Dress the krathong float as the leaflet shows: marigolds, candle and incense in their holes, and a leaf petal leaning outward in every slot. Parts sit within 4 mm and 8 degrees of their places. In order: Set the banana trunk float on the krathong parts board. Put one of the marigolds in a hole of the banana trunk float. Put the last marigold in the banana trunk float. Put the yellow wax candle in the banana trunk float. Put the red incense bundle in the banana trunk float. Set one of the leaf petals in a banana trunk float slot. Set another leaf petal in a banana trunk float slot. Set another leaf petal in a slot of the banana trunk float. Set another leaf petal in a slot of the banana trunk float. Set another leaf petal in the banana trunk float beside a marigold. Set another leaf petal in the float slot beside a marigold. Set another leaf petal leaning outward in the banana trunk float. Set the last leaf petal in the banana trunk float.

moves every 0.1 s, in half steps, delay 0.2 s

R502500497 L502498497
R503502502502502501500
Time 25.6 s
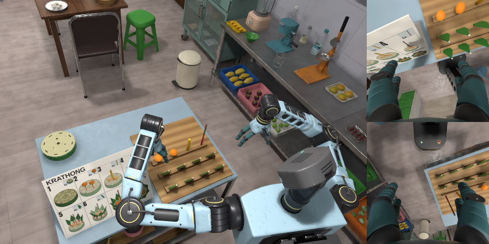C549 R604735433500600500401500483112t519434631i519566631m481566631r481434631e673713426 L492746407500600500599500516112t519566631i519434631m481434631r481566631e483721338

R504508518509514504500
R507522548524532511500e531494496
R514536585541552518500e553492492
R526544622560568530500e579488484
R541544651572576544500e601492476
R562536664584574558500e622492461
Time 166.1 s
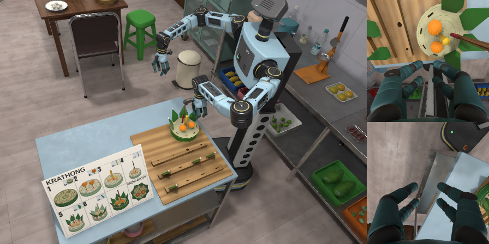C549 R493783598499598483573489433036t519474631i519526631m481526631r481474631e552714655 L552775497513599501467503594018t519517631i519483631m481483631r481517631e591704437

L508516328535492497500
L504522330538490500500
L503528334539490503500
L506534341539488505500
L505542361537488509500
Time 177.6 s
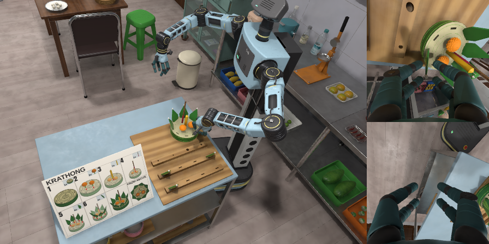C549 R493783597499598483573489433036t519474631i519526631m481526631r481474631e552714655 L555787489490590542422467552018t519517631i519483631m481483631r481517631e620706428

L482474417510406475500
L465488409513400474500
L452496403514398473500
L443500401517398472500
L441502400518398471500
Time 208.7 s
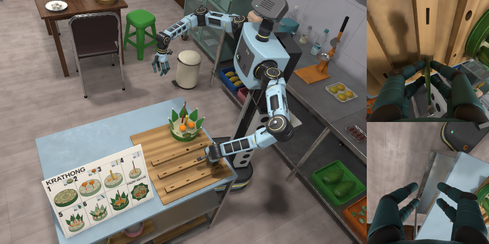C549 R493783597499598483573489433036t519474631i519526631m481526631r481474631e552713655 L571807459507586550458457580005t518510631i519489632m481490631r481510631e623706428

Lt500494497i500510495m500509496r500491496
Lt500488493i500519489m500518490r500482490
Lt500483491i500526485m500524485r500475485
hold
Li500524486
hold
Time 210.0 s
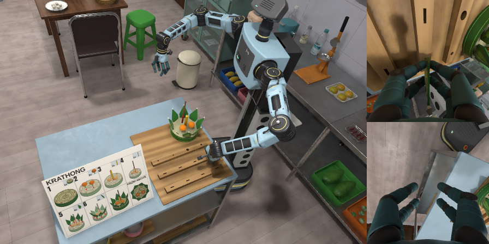C549 R493783597499598483573489433036t519474631i519526631m481526631r481474631e552713655 L571801458506586550458457580001t519508630i519491631m481493631r481508631e628705428

L415440524493542502500
L384448533490558503500
L364456546486568502500e332494533
L357464555486572502500e314492557
L360472565486574502500
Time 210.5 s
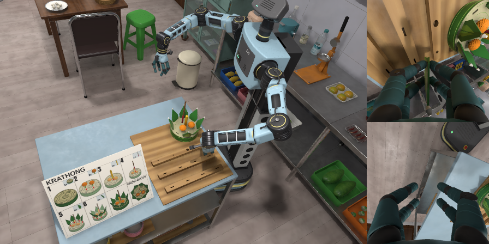C549 R493783597498598483573489433036t519474631i519526631m481526631r481474631e552713655 L557789461517588544480460589001t519508630i519491631m481493631r481508631e611704429

L368480577490576500500
L387496594494578498500
L412512609498578496500
L442532609502570494500
L467544599505560494500
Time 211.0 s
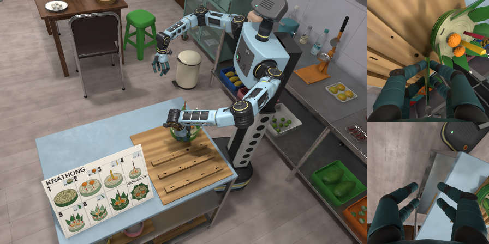C549 R493783597498598483573489433036t519474631i519526631m481526631r481474631e552713655 L529785475536590523529466589001t519508630i519491631m481493631r481508631e576705450

L487550571505540497500
L496548543504524498500
L502534517
hold
L503506500
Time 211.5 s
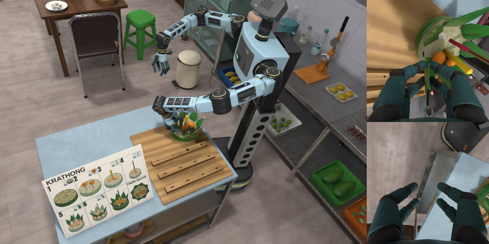C549 R493783598499598483573489433036t519474631i519526631m481526631r481474631e552713655 L523793492546588511556461574001t519508630i519491631m481493631r481508631e565714468

hold
hold
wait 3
L505498497
hold
hold
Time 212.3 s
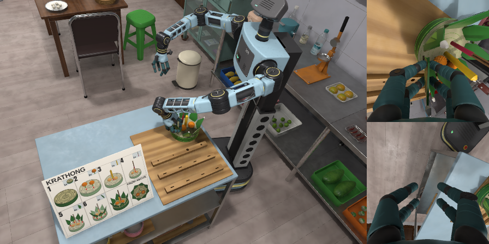C549 R493783598499598483573489433036t519474631i519526631m481526631r481474631e552713655 L523795492546588511556462573001t519508630i519491631m481493631r481508631e565714468

hold
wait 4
L504502498499502502500
L504504498496504505500t500485493i501524487m501524485
L504508498495506506500
L503510500
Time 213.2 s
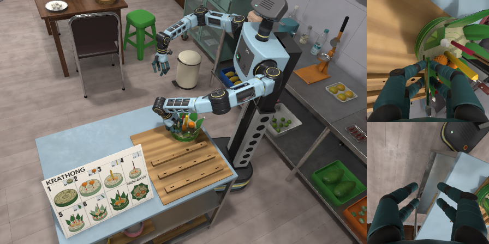C549 R493783598499598483573489433036t519474631i519526631m481526631r481474631e552713655 L523795492545589510557462573001t519508630i519491631m481493631r481508631e566714467

L503514500
L503514500
L503514500
L503514500
L503514500499500502500
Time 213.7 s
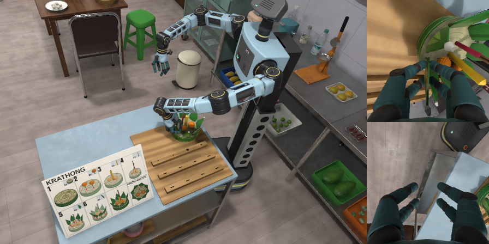C549 R493783598499598483573489433036t519474631i519526631m481526631r481474631e552713655 L523798492544590508559465572001t519508630i519491631m481493631r481508631e566715468

L504514498
L504514498
L504514498
L503510500
hold
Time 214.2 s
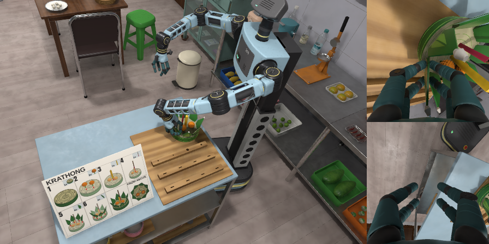C549 R493783598499598483573489433036t519474631i519526631m481526631r481474631e552713655 L523801492544590507559465573001t519508630i519491631m481493631r481508631e565717469

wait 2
Lt500490495i501517491m501517490r501483491
Lt500497499i500505498m500505498r500495498
Lt500501500i500499500m500499500r500501500
Lt500503500i500497500m500497500r500503500
Lt500505500i500495500m500494500r500505500
Lt500510500i500491500m500490500r500509500
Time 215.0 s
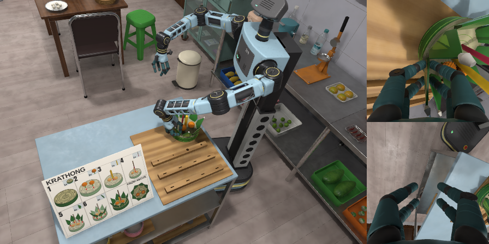C549 R493783598499598483573489433036t519474631i519526631m481526631r481474631e552713655 L523802492543590507560465573004t519510631i519489631m481491631r481510631e565717470

Lt500507500i500493500
Li500496500m500495500r500505500
L501494498
L497480495
L492462491
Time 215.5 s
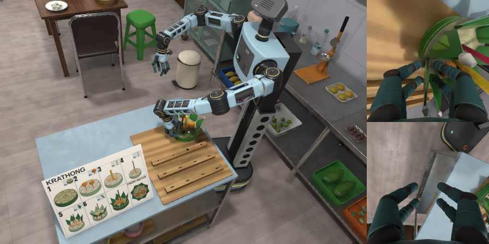C549 R493783598499598483573489433036t519474631i519526631m481526631r481474631e552713655 L523802492543590507560465572021t519519631i519482631m481481631r481518631e565717469

L487442484
L484426482
L482412478
L483406476500502500500
L490402471500504500500
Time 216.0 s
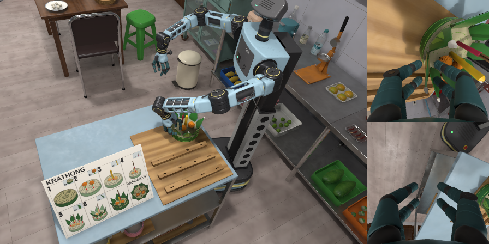C549 R493783598499598483573489433036t519474631i519526631m481526631r481474631e552713655 L520792489543590507560466572021t519519631i519482631m481481631r481519631e565711467

L499408466501504498500
L510428462e510460475
L517450460501498498500
L517462462
L514466470500496500500
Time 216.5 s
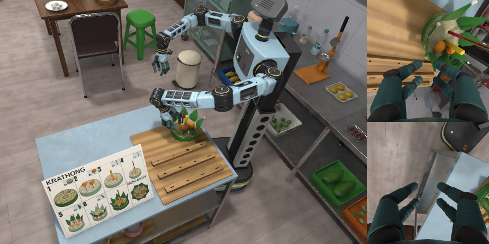C549 R493783598499598483573489433036t519474631i519526631m481526631r481474631e552713655 L519774483543590507561465571021t519519631i519482631m481481631r481519631e567702461

L509476482
hold
hold
hold
hold
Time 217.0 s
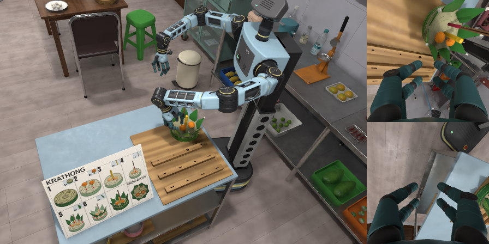C549 R493783597499598483573489433036t519474631i519526631m481526631r481474631e552713655 L521769478543590508560465572021t519519631i519482631m481481631r481519631e570699457

hold
hold
hold
hold
hold
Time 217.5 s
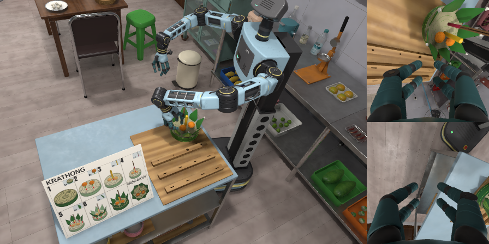C549 R493783597499598483573489433036t519474631i519526631m481526631r481474631e552713655 L521769478543590508560465572021t519519631i519482631m481481631r481519631e569699457

hold
hold
hold
hold
hold
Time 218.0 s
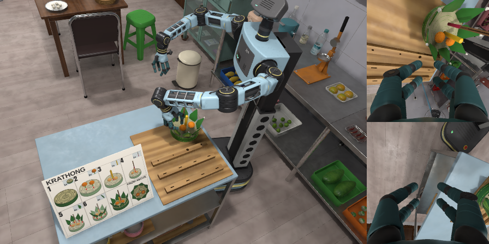C549 R493783598499598483573489433036t519474631i519526631m481526631r481474631e552713655 L521770478543590508560465572021t519519631i519482631m481481631r481519631e569699457

done
